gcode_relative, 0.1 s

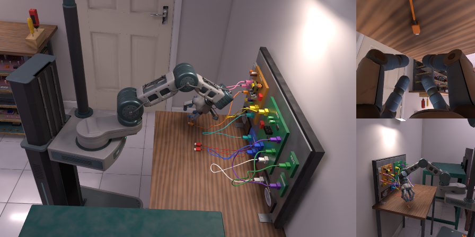R 446 385 95, -54 34 -77, -83 -35 43, 40, tips 0 -29 157, 29 0 157, 0 29 157, -30 0 158. Base. Camera 528 -918 1068, -9 78 -62, 98 18 9

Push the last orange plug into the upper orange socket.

G91 G1 X2.4 Y-1.8 Z-5.9 A0.0 B0.2 C0.8 S40.1
